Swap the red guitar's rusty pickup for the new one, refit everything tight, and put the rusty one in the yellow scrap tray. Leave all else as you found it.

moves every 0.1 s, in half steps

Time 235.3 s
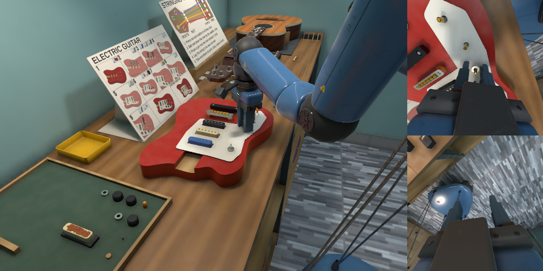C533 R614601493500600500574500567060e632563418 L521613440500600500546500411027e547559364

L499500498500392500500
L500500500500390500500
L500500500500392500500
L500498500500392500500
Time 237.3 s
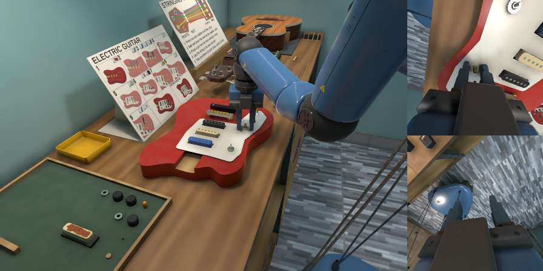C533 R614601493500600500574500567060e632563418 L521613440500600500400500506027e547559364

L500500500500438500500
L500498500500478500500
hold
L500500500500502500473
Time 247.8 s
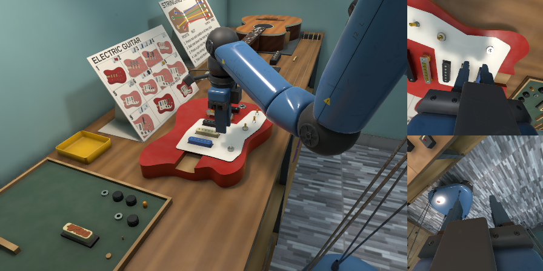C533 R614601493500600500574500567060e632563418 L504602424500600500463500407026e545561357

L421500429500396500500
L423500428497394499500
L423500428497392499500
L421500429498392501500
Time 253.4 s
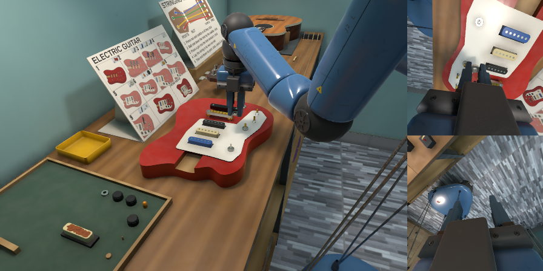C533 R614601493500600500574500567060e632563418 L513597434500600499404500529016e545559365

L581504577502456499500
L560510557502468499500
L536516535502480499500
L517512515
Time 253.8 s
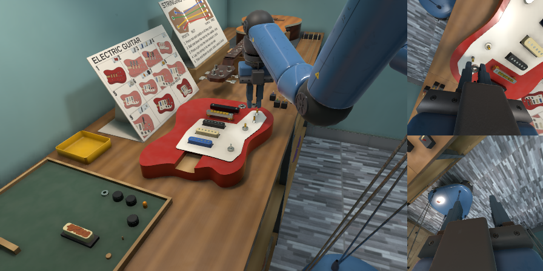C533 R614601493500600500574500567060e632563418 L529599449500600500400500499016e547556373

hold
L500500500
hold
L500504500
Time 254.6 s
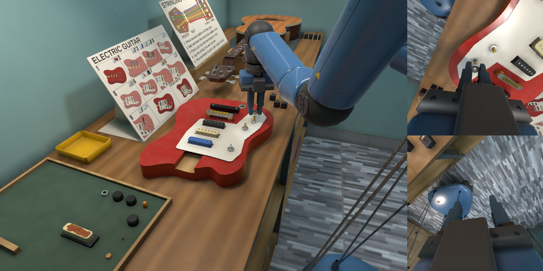C533 R614601493500600500574500567060e632563418 L529606450500600500400500497016e548556372

L500524500
L500522500
L500522500
L501520497
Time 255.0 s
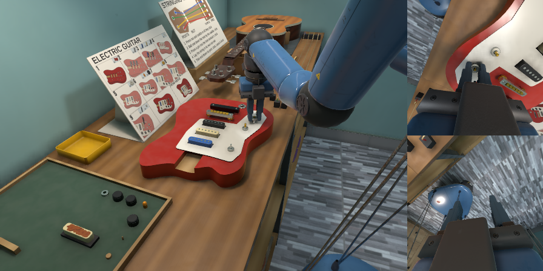C533 R614601493500600500574500567060e632563418 L529611450500600500400500497017e548557372

L499512498
L500504500
hold
hold
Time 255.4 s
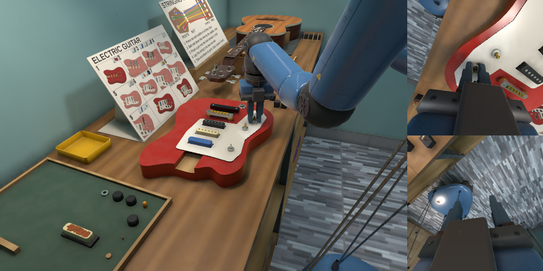C533 R614601493500600500574500567060e632563418 L529613449500600500400500497016e548557372

L500502500500548500500
L500502500500594500500
L500502500500608500500
L500502500500610500500
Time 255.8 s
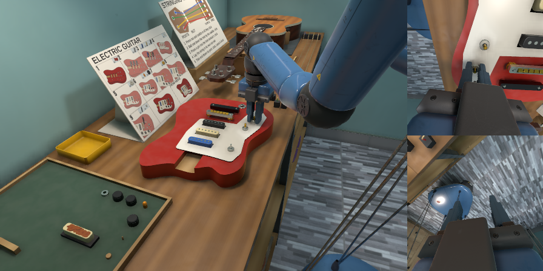C533 R614601493500600500574500567060e632563418 L529613449500600500419500559016e548557372

L500502500500610500500
L500502500500610500500
L498502501500610500500
L498502501500610500500
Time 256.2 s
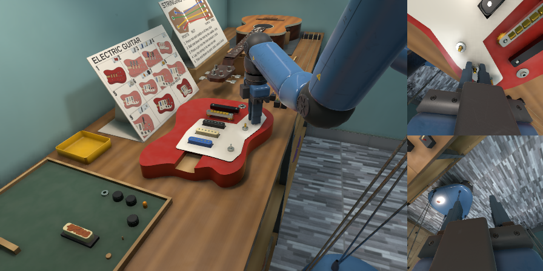C533 R614601493500600500574500567060e632563418 L529613449500600500490500599016e548557372

L498502501500610500500
L499502503500610500500
L499502503501610502500
L499502503501610502500
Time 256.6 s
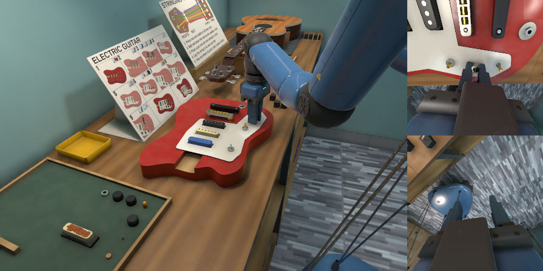C533 R614600493500600500574500567060e632563418 L529613449500600500567500574016e548557372

L499502503500610500500
L499502503500610500500
L499502503500610500500
L499502503500610500500
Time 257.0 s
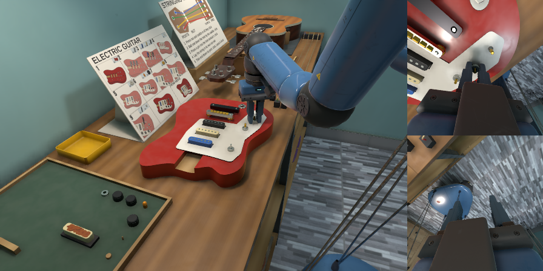C533 R614600493500600500574500567060e632563418 L529613449500600499600500500016e548557372

L499502503502610499500
L501502502502610499500
L501502502500610500500
L501502502500612500500
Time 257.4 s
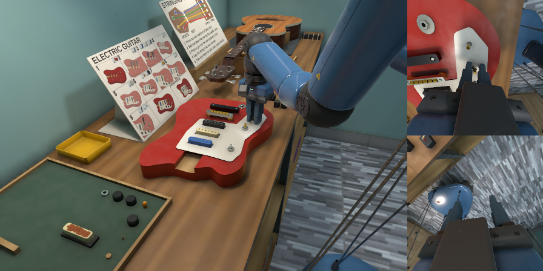C533 R614600493500600500574500567060e632563418 L529613449500600500575500434016e548557372

L501502502502612499500
L501502502502610499500
L501502502500610500500
L501502502500610500500
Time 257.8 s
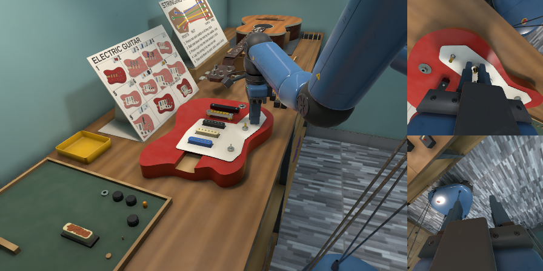C533 R614600493500600500574500567060e632563418 L529613449500600499490499401016e548557372

L501502502502610499500
L501502502502610499500
L501500502500610500500
L501500502500602500515
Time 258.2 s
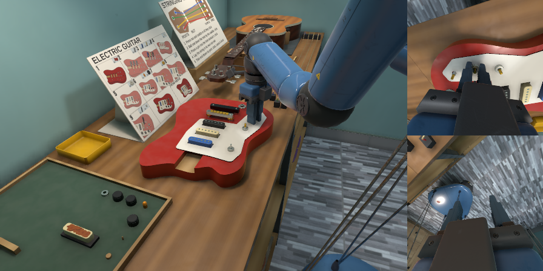C533 R614601493500600500574500567060e632563418 L529613449500600500426500433016e548557372

L501500502502564499511
hold
hold
hold
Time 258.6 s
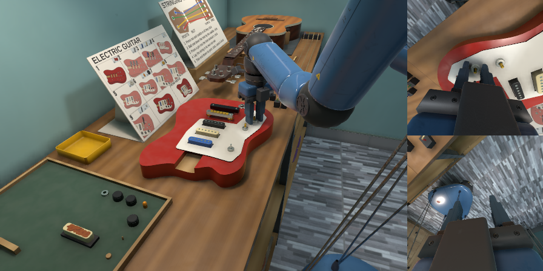C533 R614601493500600500574500567060e632563418 L529613450500600500410500456027e548557372

hold
L499500498500492500500
L499500498500454500500
L500500500500412500500
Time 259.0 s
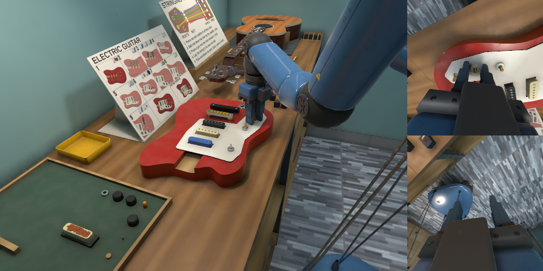C533 R614601493500600500574500567060e632563418 L529613450500600500418500443027e548557372

L500500500498394501500
L502500499498392501500
L502498499500392500500
L500498500500392500500
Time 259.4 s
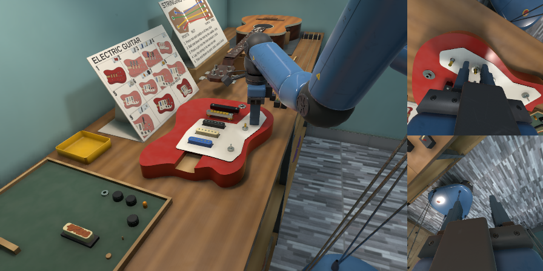C533 R614601493500600500574500567060e632563418 L529613450500600500486500401027e548557372

L500500500500392500500
L500500500500390500500
L500500500500390500500
L500498500500392500500
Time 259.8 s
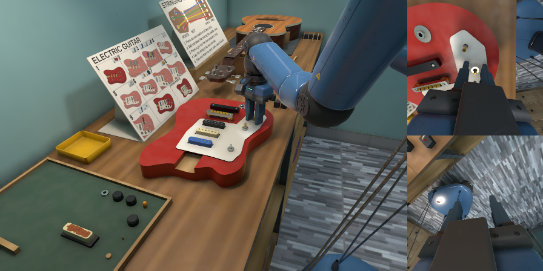C533 R614601493500600500574500567060e632563418 L529613450500600500572500430027e548557372

L500498500500392500500
L499500498500392500500
L499500498500390500500
L500500500500390500500
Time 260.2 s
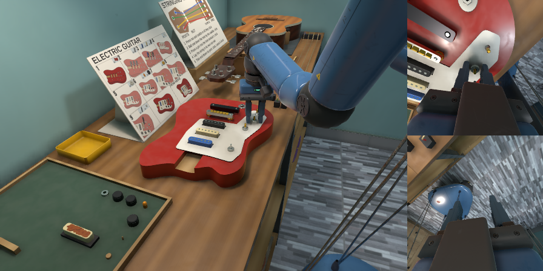C533 R614601493500600500574500567060e632563418 L529613450500600500600500507027e548557372

L500500500500392500500
L500498500500392500500
L500498500500392500500
L500498500500390500500
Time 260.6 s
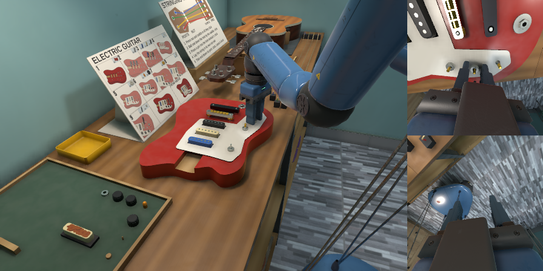C533 R614601493500600500574500567060e632563418 L529613450500600500570501571027e548557372

L502500499500390500500
L500500500502392499500
L500500500502392499500
L500498500500392500500
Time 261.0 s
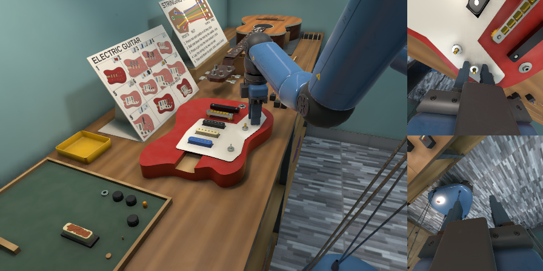C533 R614601493500600500574500567060e632563418 L529613450500600500484500599027e548557372

L500500500500392500500
L500500500500390500500
L501500497500390500500
L500498500500392500500
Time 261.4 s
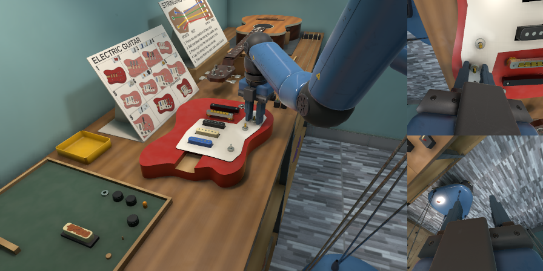C533 R614601493500600500574500567060e632563418 L529613450500600500416500554027e548557372

L500498500500392500500
L500498500500398500500
L500500500500438500500
L500500500500480500500
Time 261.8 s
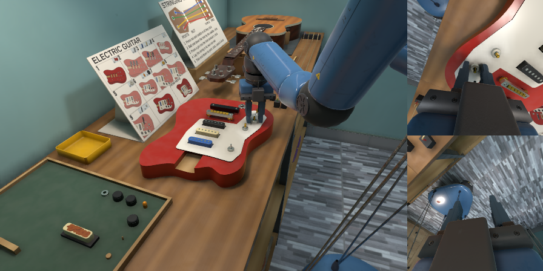C533 R614601493500600500574500567060e632563418 L529613450500600500400500498027e548557372

hold
L500500500500500500473
hold
hold
hold
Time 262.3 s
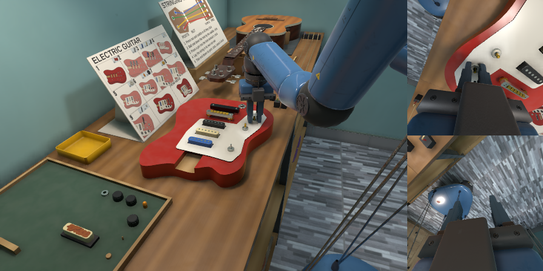C533 R614601493500600500574500567060e632563418 L529613450500600500400500498017e548557372

hold
hold
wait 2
L500498500500546500500
L500498500500592500500
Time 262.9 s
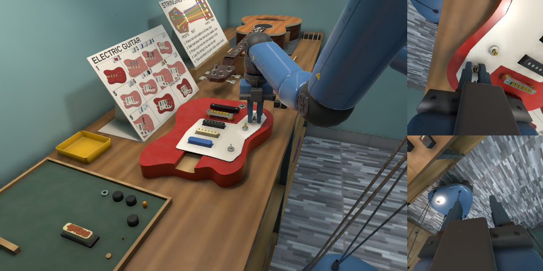C533 R614601493500600500574500567060e632563418 L529613450500600500402500522017e548557372

L500498500502608499500
L500498500502608499500
L500498500500608500500
L498498501500610500500
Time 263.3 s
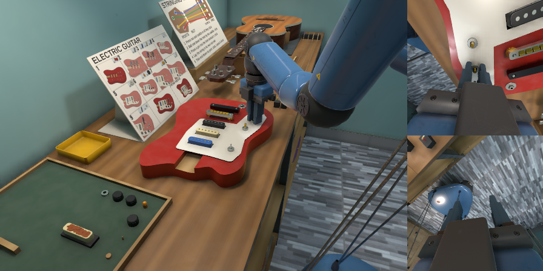C533 R614601493500600500574500567060e632563418 L529613450500600500451500587017e548557372

L498498501500610500500
L498498501500608500500
L498498501500608500500
L498498501500610500500
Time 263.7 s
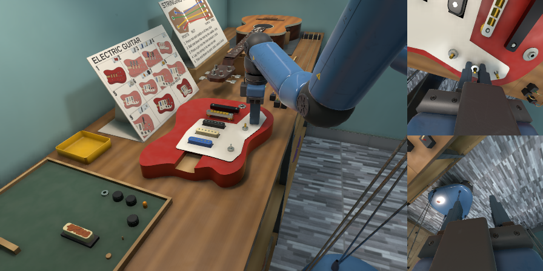C533 R614601493500600500574500567060e632563418 L529613449500600499532501595017e548557372

L499498503503610501500
L499498503503608501500
L499498503502608499500
L499498503500608500500
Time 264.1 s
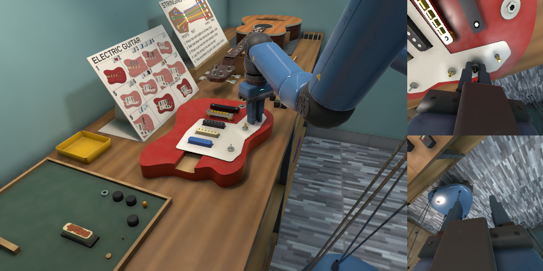C533 R614600493500600500574500567060e632563418 L529613449500600500592500540017e548557372

L499498503500608500500
L500498504502610499500
L500498504502610499500
L500498504502610499500
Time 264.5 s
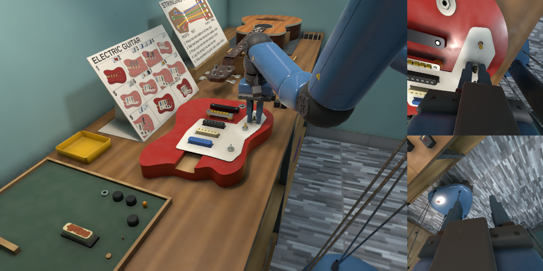C533 R614600493500600500574500567060e632563418 L529613449500600499591500459017e548557372

L502498504502608499500
L502498504502608499500
L502498504502610499500
L502498504502610499500
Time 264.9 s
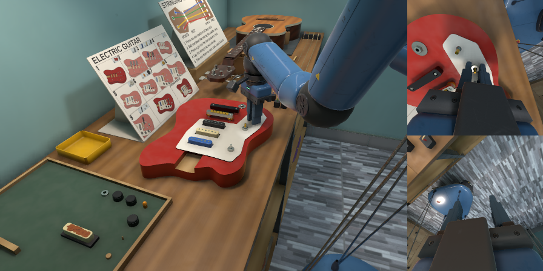C533 R614601493500600500574500567060e632563418 L529613449500600499530499405017e548557372

L502498504502608499500
L503498501502608499500
L503498501502610499500
L503498501502610499500
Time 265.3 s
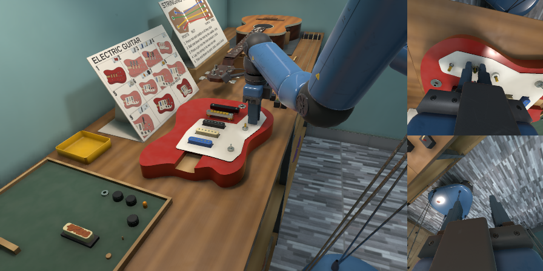C533 R614601493500600500574500567060e632563418 L529613449500600500459500409017e548557372

L503498501502608499500
L503498501500600500515
L502498499500562500510
L502498499502522499500
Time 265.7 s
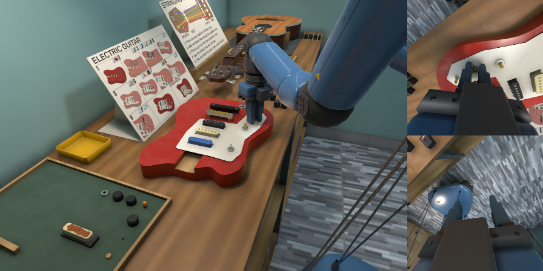C533 R614601493500600500574500567060e632563418 L529613450500600500411500455017e548557372

hold
L500500500500492500500
L500500500500452500500
L499500498500412500500
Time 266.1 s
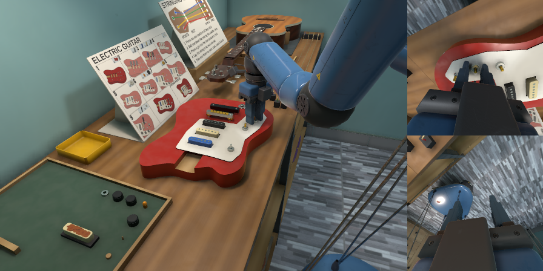C533 R614601493500600500574500567060e632563418 L529613450500600500418500443027e548557372

L499500498500396500500
L500500500499392498500
L500500500499390498500
L500500500498390501500
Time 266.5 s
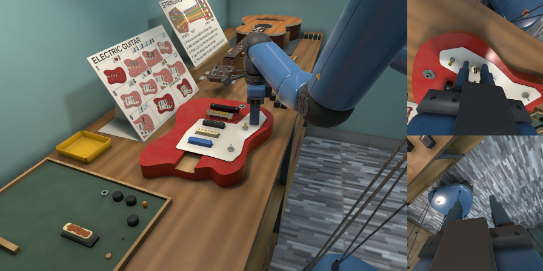C533 R614601493500600500574500567060e632563418 L529613450500600500496500400027e548557372

L500500500498392501500
L500498500500392500500
L500498500500390500500
L500500500500390500500
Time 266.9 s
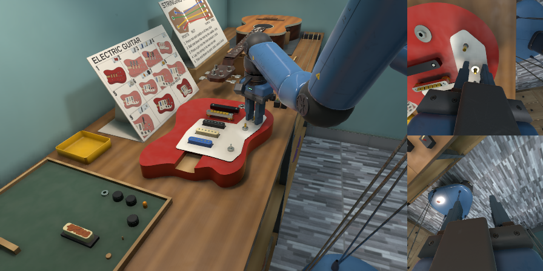C533 R614601493500600500574500567060e632563418 L529613450500600500572500430027e548557372

L500500500500392500500
L502500499500392500500
L502500499500392500500
L500500500500390500500
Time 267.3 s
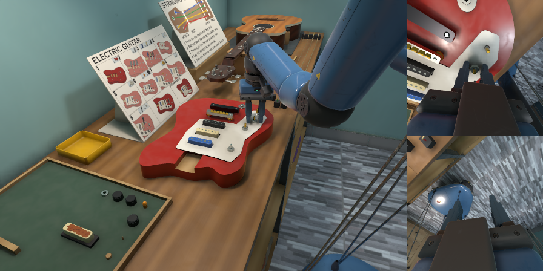C533 R614601493500600500574500567060e632563418 L529613450500600500600500506027e548557372

L499498498500390500500
L499498498500392500500
L500500500500392500500
L500500500500392500500
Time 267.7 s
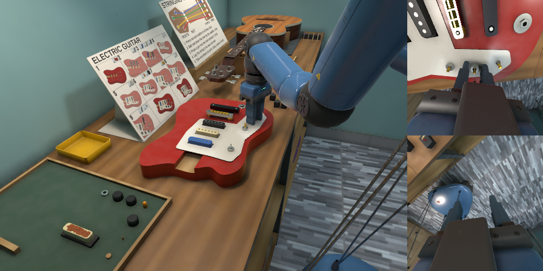C533 R614601493500600500574500567060e632563418 L529613450500600500562500578027e548557372

L500500500500390500500
L500500500500390500500
L500500500500392500500
L500498500500392500500
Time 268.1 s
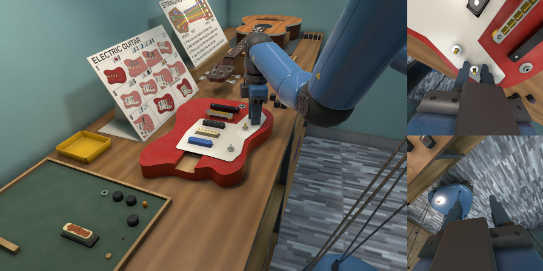C533 R614601493500600500574500567060e632563418 L529613450500600500484500599027e548557372

L500498500500392500500
L500500500502390499500
L500500500502390499500
L500500500500392500500
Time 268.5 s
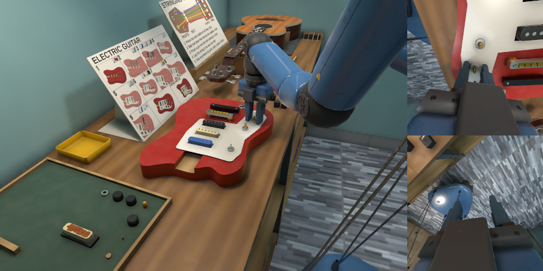C533 R614601493500600500574500567060e632563418 L529613450500600500416500554027e548557372

L500500500500392500500
L502500499500398500500
L502498499500438500500
L499498498500480500500
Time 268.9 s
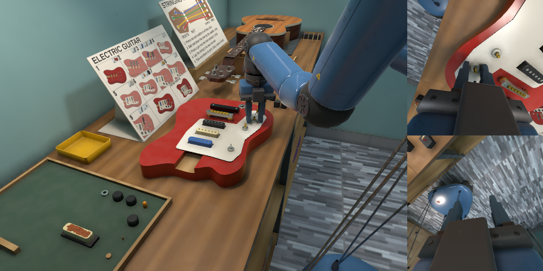C533 R614601493500600500574500567060e632563418 L529613450500600500400500498027e548557372

L499500498
L500500500500500500473
hold
hold
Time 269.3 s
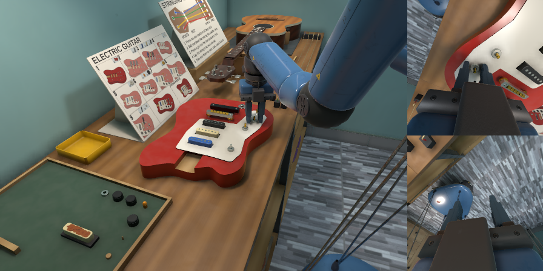C533 R614601493500600500574500567060e632563418 L529613450500600500400500498019e548557372

hold
hold
hold
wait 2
L500500500500546500500
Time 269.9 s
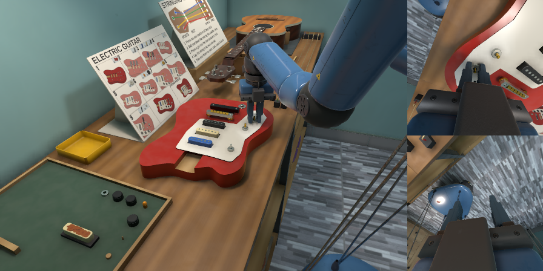C533 R614601493500600500574500567060e632563418 L529613450500600500400500498016e548557372

L500500500500592500500
L500500500500608500500
L500500500500610500500
L500500500500608500500
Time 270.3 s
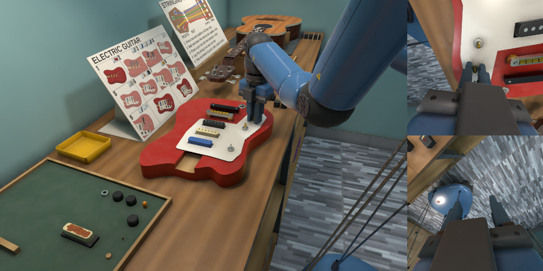C533 R614601493500600500574500567060e632563418 L529613450500600500434500575016e548557372

L498500501500608500500
L498500501500610500500
L498500501500610500500
L498500501500608500500
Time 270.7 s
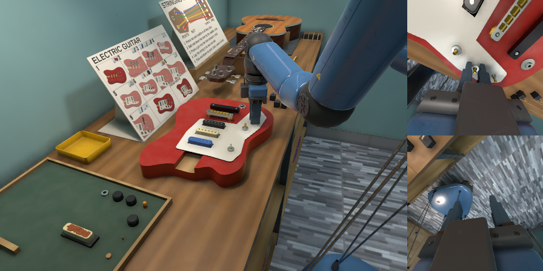C533 R614601493500600500574500567060e632563418 L529613449500600500511500599016e548557372

L498500501500608500500
L499500503502608499500
L499500503502610499500
L499500503503610501500
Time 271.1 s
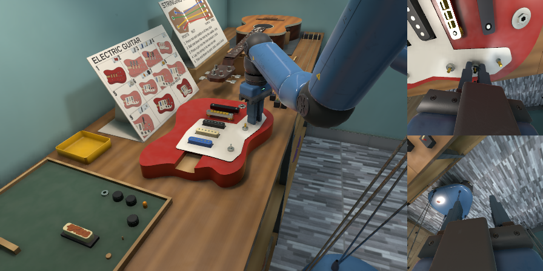C533 R614600493500600500574500567060e632563418 L529613449500600500581500558016e548557372

L499500503503608501500
L499500503500608500500
L499500503500610500500
L500500504500610500500
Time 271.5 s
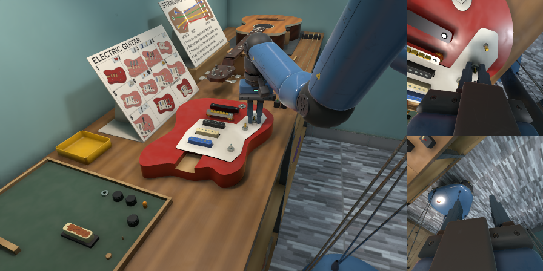C533 R614601493500600500574500567060e632563418 L529613449500600499598500479016e548557372

L500500504502608499500
L502500504502608499500
L502500504502610499500
L502500504502610499500
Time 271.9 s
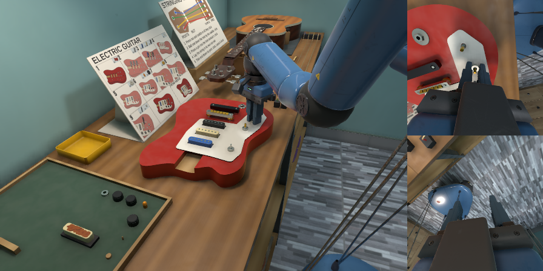C533 R614600493500600500574500567060e632563418 L529613449500600499558499419016e548557372

L502500504502608499500
L501500502502608499500
L501500502502610499500
L503500501502610499500
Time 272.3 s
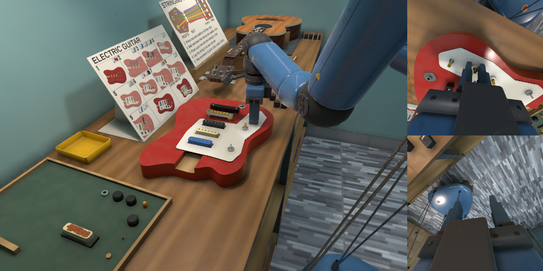C533 R614601493500600500574500567060e632563418 L529613449500600499469499405016e548557372

L503500501502608499500
L503500501502608499500
L503500501502602499514
L503500501500564500511
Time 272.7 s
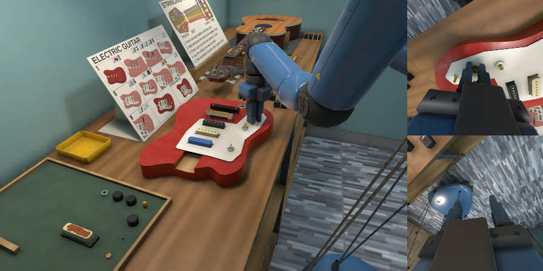C533 R614601493500600500574500567060e632563418 L529613450500600500412500453016e548557372

hold
L500500500
L500500500502492499500
L500500500500454500500
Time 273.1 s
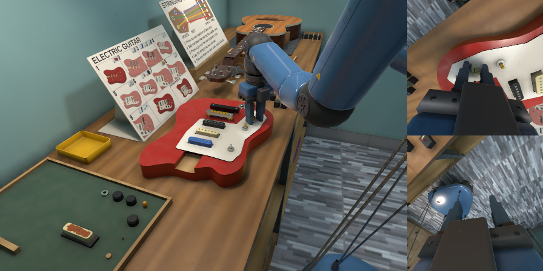C533 R614601493500600500574500567060e632563418 L529613450500600500411500455027e548557372

L499498498500412500500
L499498498500394500500
L500500500500392500500
L500500500500392500500
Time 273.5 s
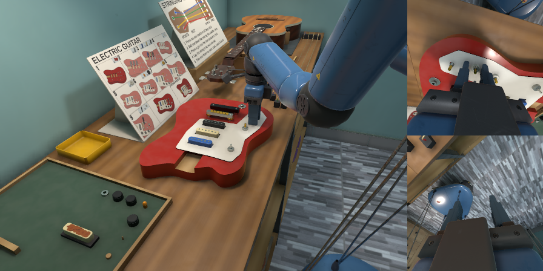C533 R614601493500600500574500567060e632563418 L529613450500600500475500403027e548557372

L500500500500392500500
L500500500500392500500
L500500500500394500500
L500498500500394500500
